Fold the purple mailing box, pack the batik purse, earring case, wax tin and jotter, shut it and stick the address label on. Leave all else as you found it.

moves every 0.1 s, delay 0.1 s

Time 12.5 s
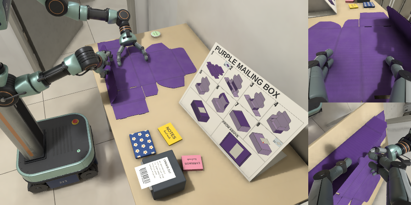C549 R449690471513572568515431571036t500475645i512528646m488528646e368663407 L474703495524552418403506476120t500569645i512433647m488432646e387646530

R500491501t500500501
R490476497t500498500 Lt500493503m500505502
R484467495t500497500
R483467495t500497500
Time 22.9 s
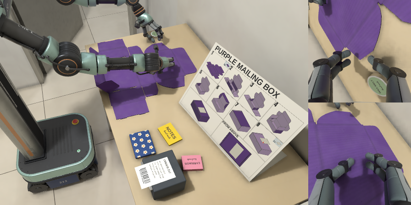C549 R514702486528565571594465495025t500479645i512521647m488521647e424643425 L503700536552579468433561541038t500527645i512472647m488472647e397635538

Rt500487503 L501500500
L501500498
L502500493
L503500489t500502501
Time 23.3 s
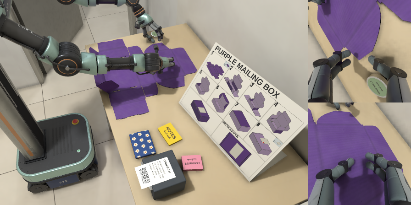C549 R514702486528565571594465495025t500479645i512521647m488521647e424643425 L504700536553579468433561541039t500528645i512472647m488472647e398635538

L503500489
L503500493
R496511499t500487504 L502500494
L501500494
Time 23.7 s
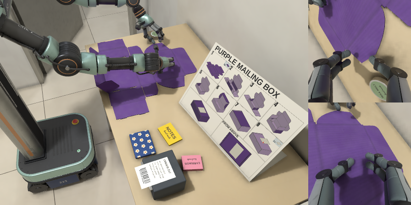C549 R514702486528565571594465495025t500479645i512521647m488521647e424643425 L504700533553579469433561542042t500531646i512472647m488472647e398634536

L501497494t500499500
Rt500486503 L501494494t500498500
L500491494t500496500
L500489493t500495499
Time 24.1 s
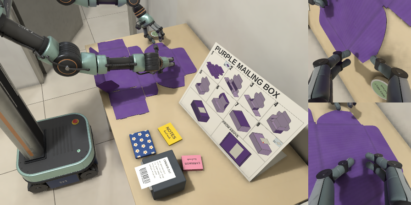C549 R514702486528565571594465495025t500479645i512521647m488521647e423643425 L505698533553579469433561542044t500533646i512472647m488472647e398635536

Rt500487503 L501487491t500494499
L502486490t500493499
L503486488t500493499
L503488488
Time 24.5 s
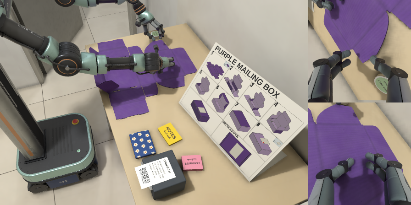C549 R514702486528565571594465495025t500479645i512521647m488521647e423643425 L505692531552579469433561542042t500531646i512472647m488472647e397636534

L503490487t500493498
L502494492
L498500506
L495505519
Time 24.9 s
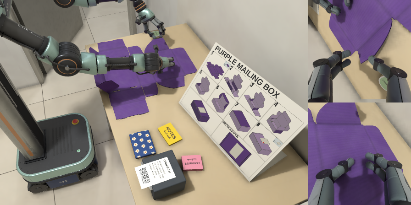C549 R514702486528565571594465495025t500479645i512521647m488521647e423643425 L505689529552579469433561542038t500528645i512472647m488472647e397636533

L495505519t500497500
Lt500501501
Lt500504501
hold
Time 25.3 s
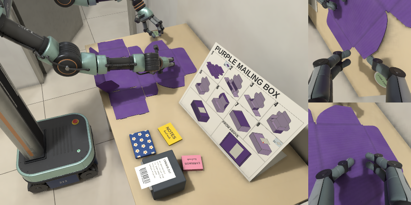C549 R514702486528565571594465494025t500478645i512521647m488521647e423643425 L504691534553579468433562541036t500526645i512472647m488472647e396637536

Rt500488503
hold
hold
L501501500
hold
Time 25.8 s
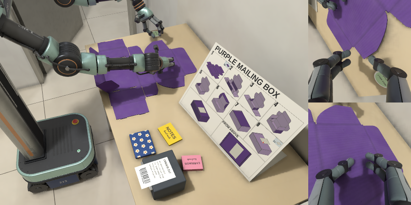C549 R514702486528565571594465495025t500479645i512521647m488521647e423643425 L504691534553579468433561541039t500528645i512472647m488472647e396637536

hold
R495508498 L500501501
R491495497 L496510501500503500500
R485480495t500487503i500502500m500502500 L491519501500506500500
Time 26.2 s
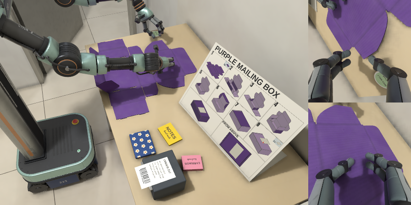C549 R513701485528565570594465495028t500476646i512521647m488521647e422645424 L504692535552579467433561542039t500528645i512472647m488472647e396637536

R471475494500499501500t500480500i500510500m500510500 L489518501500506499500
R457481494501499503500t500489498i500514500m500514500 L493508500500503499500
R446492494501499506500t500497498i500512500m500512500 L496502499
R446496495501500507500t500503499 L498501499
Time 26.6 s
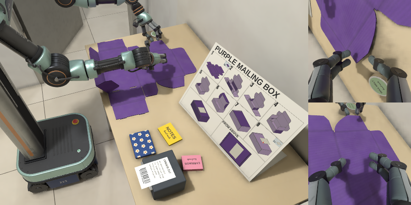C549 R498694483525566570595469495056t500460646i512533647m488533647e407655420 L502698535551579464436562545039t500528645i512472647m488472647e395638538

R447497496501500507500 L499502500
R446497496501499507500 L500502500
R447496496501499507500 L499502500
R446497496501499507500 L498502500
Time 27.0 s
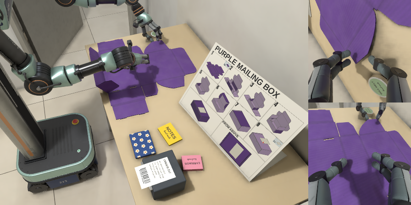C549 R476693481518568571598479495056t500463646i512535647m488535647e389661417 L502699535550579465436562545039t500528645i512472647m488472647e396637538

R447497495501500507500 L498501500
R448497495501499507500 L499501500
R461509497501499505500 L500501496499501499500
R482527499 L501500490
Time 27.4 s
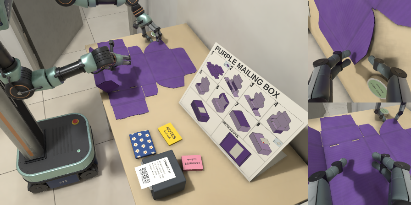C549 R457693480512568572599487495056t500463646i512535647m488535647e373663415 L502700534551578464436562545039t500528645i512472647m488472647e396637538

R496531499 L502499489498501498500
R500522499 L502499491498502497500
R500511499 L501499494498502497500
R499509500 L500498495498502497500
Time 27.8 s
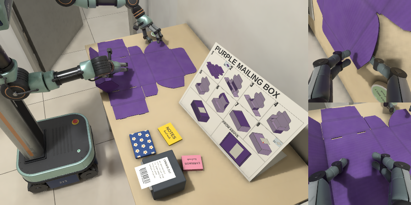C549 R456702480511567573599488496055t500463645i512535647m488535647e372663414 L503700530553575460440566545039t500529645i512472647m488472647e396636537

R499510500 L502498492498503497500
L504498489496504495500
R500510499 L505497486495504494500
L504498486495504494500
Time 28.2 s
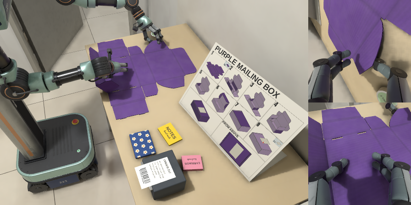C549 R456702480511567573599489496055t500463645i512535647m488535647e373663414 L504699526556569454447572544040t500529645i512472647m488472647e397635537

L504496485497503496500
L505495486
Rt500499501 L505494485
L505494485
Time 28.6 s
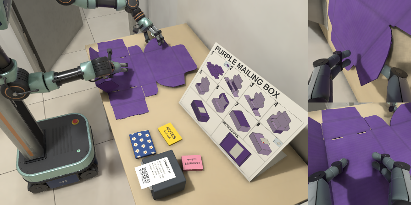C549 R456702480511567573599489496055t500463645i512535647m488535646e373663414 L505697521556567451450574544041t500530646i512472647m488472647e398635535

Rt500499502 L505491482
Rm500501500 L505488478t500498500
L502489480501504497500t500497500
L497492486504509494500
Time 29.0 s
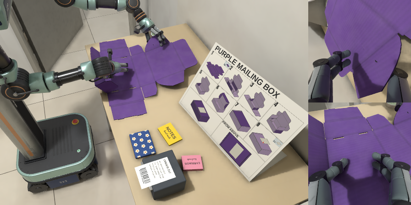C549 R456702479510567573599489496054t500464645i512535647m488536646e374663414 L507693514556566451452575546042t500531646i512472647m488472647e398635531

L494494492506512492500t500496500
L494495494506512491500
Rt500497501 L494496494506512491500
L494495494507512491500t500495499
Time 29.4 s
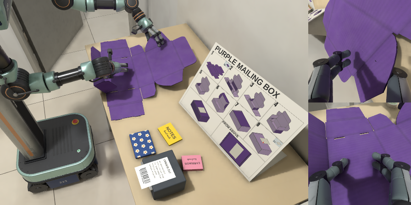C549 R456702479510567573599489496054t500464645i512535647m488536646e374663414 L505691512556564447473575561042t500531646i512472647m488472647e396638530

L494495494507512491500
L493495494507513491500t500494499
Rt500496502m500500501 L494495494506513491500
Rt500496501 L494495494507513490500t500494499
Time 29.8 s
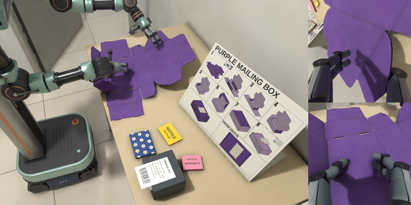C549 R456702479510567573599489496054t500464646i512535647m488536647e374663414 L503689510555562444494570571041t500531646i512472647m488472647e393640530

L491493494507513490500t500493498
L487490494507514489500
R498510501 L484488494508515488500t500493498
L483488494508515487500
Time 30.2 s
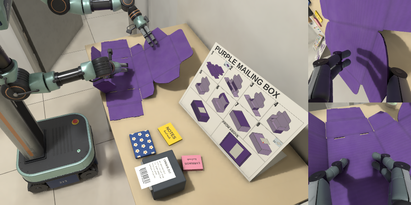C549 R456702479511567573599489496055t500464645i512535647m488535647e374663414 L498686508554559440516562577040t500530645i512472647m488472647e389644529

L483490494507513488500t500493499
L484493495506512490500
L485495496505511491500
Rt500496501m500501500 L485495496505510491500
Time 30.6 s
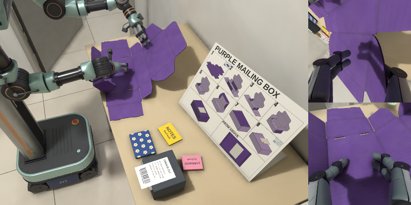C549 R456702479511567573599489496055t500464645i512535647m488535647e374663414 L492683507553556437537551577041t500530646i512472647m488472647e384649527

L484496496505510491500
L484496496505510491500t500493498
L482497496505511490500
L479500495506513488500t500493498
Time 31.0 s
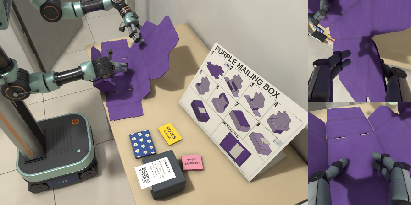C549 R456702479511567573599489496055t500464645i512535647m488536647e374663414 L486681506553553434554539574039t500528645i512472647m488472647e378652527

L477501495506513487500
Rt500495502 L476502496506513487500
L476504497505512487500t500496499
L478506499505512487500
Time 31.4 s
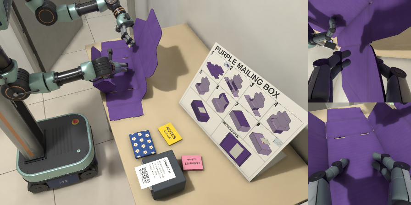C549 R456702479510567573599489496055t500464646i512535647m488536647e374663414 L477681504550549429572521566037t500526645i512472647m488472647e371656526

L478507499505511487500t500497500
L479506500505511487500t500498500
L477506498501508491500
Rt500495501 L474507496497505496500t500498500
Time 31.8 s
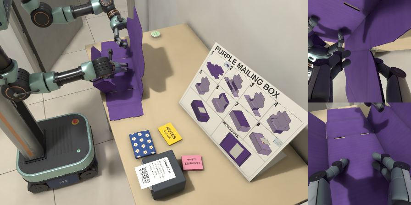C549 R456702479510567573599489496055t500463646i512535647m488536647e374663414 L468683503548544424584504555038t500527645i512472647m488472647e364658527

L471508493497503500500t500499500
L472508492
L476507493
L479507493
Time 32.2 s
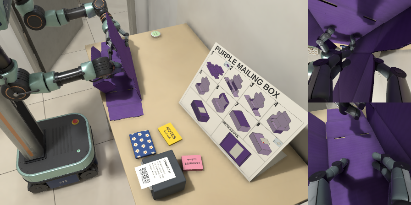C549 R456702479510567573599489496055t500464646i512535647m488536647e374663414 L458686501547542422584505553040t500529646i512472647m488472647e355661525

L485506495t500497499
Rt500494501
Lt500489498
Rt500493501i500505499 L497504498500500502500t500487498
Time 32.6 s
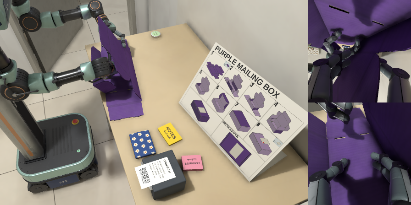C549 R455702479511567574599489495053t500465645i512532647m488537647e373663413 L455686500547541422585504553047t500536646i512472647m488472647e352662524

Rt500492501m500499500 Lt500486497
Ri500506499m500498500 Lt500485497
Ri500508500 L512504501500503503500t500483497
Ri500509500 L532506506500508503500t500482497
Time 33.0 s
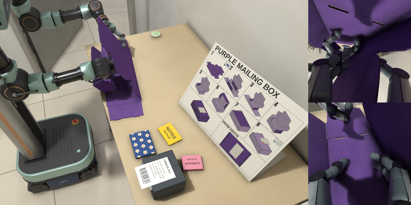C549 R455702479511567573599489495054t500465645i512535646m488537647e373663413 L458686501545541420586504551039t500528645i512472647m488472647e354661525

Rt500491502i500508500 L539509507501505505500t500485497
Ri500501500 L533511505501498509500
Rt500493502i500500501 L522512504501492512500t500498499
Rt500503500i500497500m500498500 L517511505501490512500t500501500
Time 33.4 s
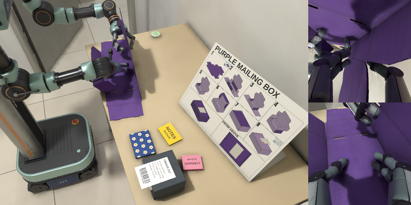C549 R456702479510567573599489496057t500462645i512539647m488535646e374663414 L470691503542546422583515553030t500519643i512472647m488472647e369657529

Rt500510499i500493499m500494499 L513510507499490512500t500503501
Rt500514498i500490499m500490499 L509509510498490512500t500504501
Rt500511498m500491499 L507509513497490512500t500505501
Rt500506500i500497500m500494500 L506508514497490512500t500505501
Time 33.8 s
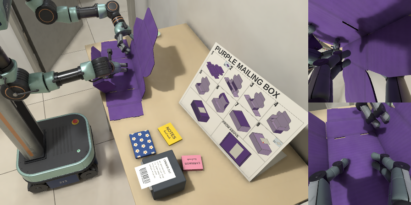C549 R456703480512567573599487496044t500471644i512531646m488533646e373663414 L474695507544551426573528562035t500524644i512472647m488472647e372655530

Rt500498501m500497500 L501506522497492508500t500505501
Rt500495501i500502500m500499500 L495503534499496504500t500504501
Rt500494501i500503500m500500501 L491499531497501503500
Rt500493502m500501501 L491494516492504505500
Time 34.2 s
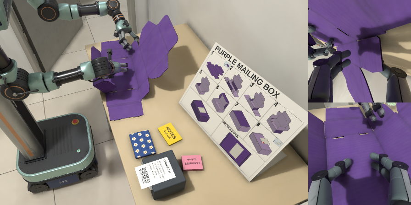C549 R456703480512567573599487495042t500473643i512531646m488533645e373663414 L473696518544552427567536565040t500529646i512472647m488472647e372654538

Ri500503501 L491493504489506507500
Rt500492502 L491493501488506507500
Rm500502501 L491493501487506507500
Ri500501500 L490492501488506507500t500499500
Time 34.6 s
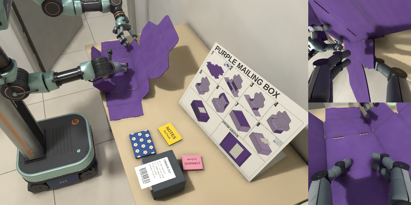C549 R456703480512567573599487495044t500472644i512534647m488533646e373663414 L469693519531541414567555551042t500531646i512472647m488472647e377651543

L487491497491505506500t500498499
L484489490t500497499
Rt500492502 L485488483
L489488479
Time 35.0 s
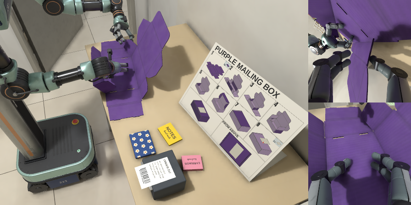C549 R456703480512567573599487495044t500472644i512535647m488533646e373663414 L463689515527538411566560545041t500531646i512472647m488472647e374653542

L496490477t500496499
L502493475
L505497476
L507500478t500497500
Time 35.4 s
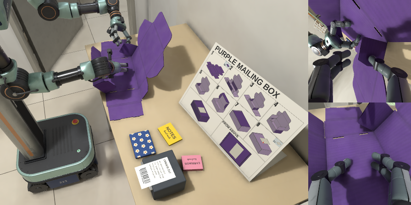C549 R456703480512567573599487495044t500472644i512535647m488533646e373663414 L463686506527537411566560545039t500528645i512472647m488472647e372655536

L507503482
L509504484
L500500500
L487493520t500501500
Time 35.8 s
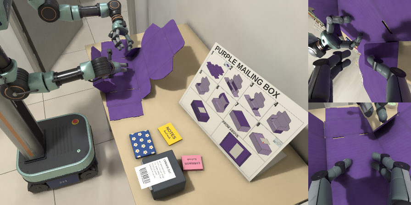C549 R456703480512567573599487495044t500472644i512535647m488533646e373663414 L466687500527537411566560545037t500526645i512472647m488472647e374654532

L483490534t500502500
L489490536
L495492535t500502500
L497492535
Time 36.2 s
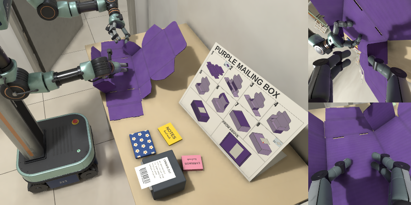C549 R456703480512567573599487495044t500472644i512535647m488533646e373663414 L461683514527537411566560545039t500528645i512472647m488472647e370655542

L488492525498497509500
L477492512496492522500
L468493501495488531500
L467492499495487533500
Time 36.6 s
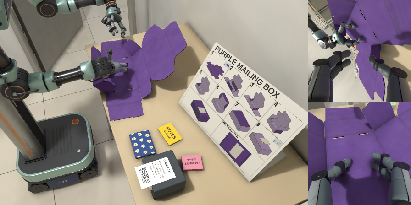C549 R456703480512567573599487495044t500472644i512535647m488533646e373663414 L453680521526541412545576548040t500529645i512472647m488472647e363657546

L467493500495487533500
L468493500494488533500
L467493500494488534500
L467493500494487534500
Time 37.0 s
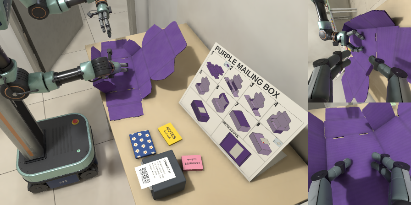C549 R456703480512567573599487495044t500472644i512535647m488533646e373663414 L439678521521546414497589546040t500529645i512472647m488472647e352659548

L472503500492486534500
L478517499490484535500
L482527499489483536500
L484529498489482535500
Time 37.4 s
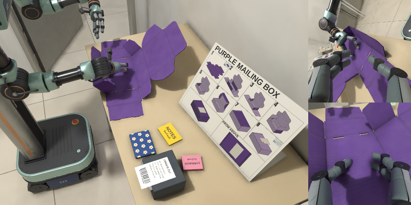C549 R456703480512567573599487495044t500472644i512535647m488533646e373663414 L429683521518545412446579529040t500529645i512472647m488472647e343660549

L483529498489482535500
L483529498489483535500
L494524488491487527500
L509518474493493514500
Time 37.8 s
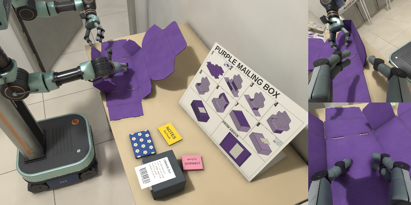C549 R456703480513567573599487495044t500472644i512535647m488533646e373663414 L423694519519540410412547503040t500529645i512472647m488472647e338661547

L520506475493497504500
L524495488492499499500
L526487498494500498500
L528485499
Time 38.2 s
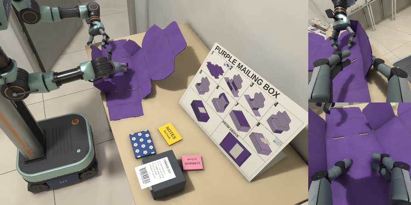C549 R456703480513567573599487495044t500472644i512535647m488533646e373663414 L432694513520531407411545496040t500530645i512472647m488472647e347661542

L527485492
L522487485t500498500
L516491479
L511493476
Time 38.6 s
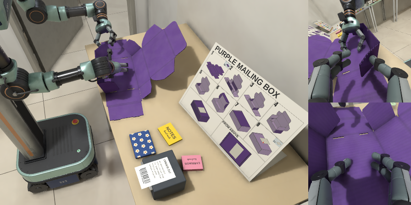C549 R456703480512567573599487495044t500472644i512535647m488533646e373663414 L442689508520531407411545496041t500530645i512472647m488472647e355660538

L506496476t500498500
L502499478
L500502481t500498500
L498503483
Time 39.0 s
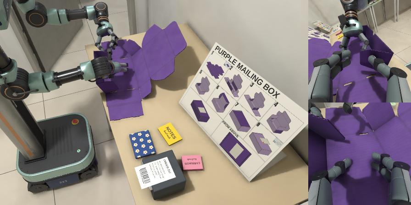C549 R456703480512567573599487495044t500472644i512535647m488533646e373663414 L443688499520531407411545496039t500528645i512472647m488472647e356661531

L496497501t500500501
L494487524
L495486529
L497492517t500501500
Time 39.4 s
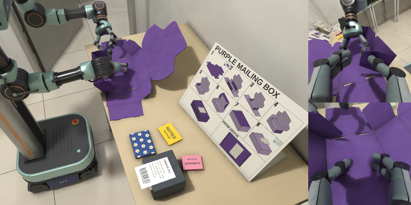C549 R456703480512567573599487495044t500472644i512535647m488533646e373663414 L441685504520531407411545496038t500528646i512472647m488472647e354661535

hold
hold
hold
Lt500501499
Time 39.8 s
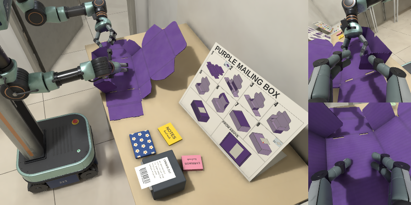C549 R456703480512567573599487495044t500472644i512535647m488533646e373663414 L441684505520531407411545496039t500528646i512472647m488472647e354661536

L503498501499499502500t500506499i500495500m500495500
L512494505496497509500t500510500i500491500m500491500
L521489509492495515500t500505500i500495500m500495500
L525486511491495517500t500509500i500490500m500490500
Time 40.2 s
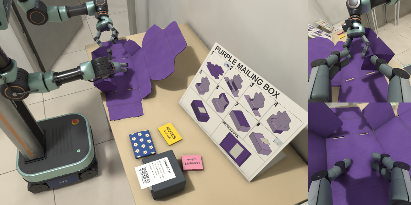C549 R456703480512567573599487495044t500472644i512535647m488533646e373663414 L446682507520528406407534490053t500536645i512466647m488466647e359660538

L525486510491495517500t500505500i500494500m500495500
L525486510491494517500t500512500i500488500m500488500
L526489508491494517500t500516500i500483500m500483500
L526499501490497512500t500514500
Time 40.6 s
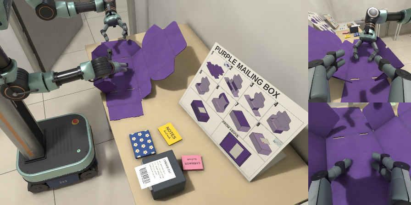C549 R456703480512567573599487495044t500472644i512535647m488533646e373663414 L458676511521520404402506480084t500551646i512450647m488450647e369655542

L527507493488499508500t500506500i500498500m500498500
L520512492490500508500t500504500i500496500m500496500
L510512495493500512500t500501500i500501500m500501500
L501513498497500514500t500503500i500496500m500496500
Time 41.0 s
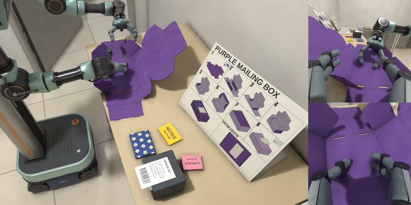C549 R456703480512567573599487495045t500472644i512535647m488533646e373663414 L465680508519510402402492480092t500556646i512447647m488447647e382648542

L499514499498500514500t500499500i500499500m500499500
L493509497499500509500t500503500i500495500m500495500
L482501493500500502500t500501500i500499500m500499500
L470499490501500498500t500508500i500492500m500493500
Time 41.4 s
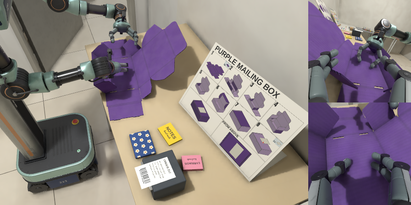C549 R456703480512567573599487495045t500472644i512535647m488533646e373663414 L462682507519510402404481480099t500558646i512444647m488440646e380649542

L467500489t500505500i500497500m500499501
L468503489499500500500t500508500i500492499m500493500
L470505490499500500500t500508500i500493500m500493500
R500500499499503501500 L475508491500500497500t500505500i500493500
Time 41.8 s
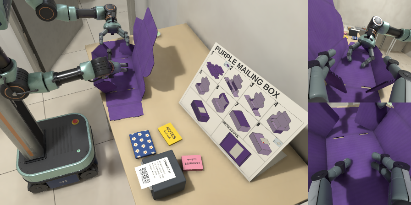C549 R456703480513567573599487495045t500472644i512535647m488533646e373663414 L448683503520511403403486479119t500568646i512434647m488430646e365658537

R504488498499508501500 L484509494501501495500i500497500m500497500
R506473492500506501500 L492509496501501493500
R506461484502499500500t500497500i500501500m500501500 L495508498501500493500m500500499
R504458477504492499500t500498500m500501500 L497508498501500492500m500501500
